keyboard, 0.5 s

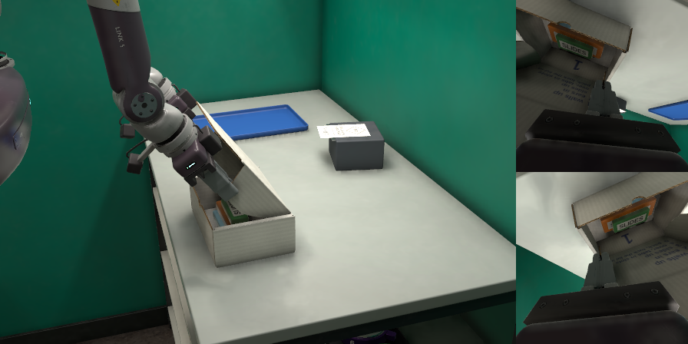R -68 447 876, 52 82 25, -20 -17 97, 3. L -116 443 1049, 58 81 7, -34 17 92, 3. Base. Camera 585, -2 43 90, 100 4 0

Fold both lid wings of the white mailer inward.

R> a12 f32 s8 k4 q1 l19 x3 L> a15 f32 i13 e1 l14 x3
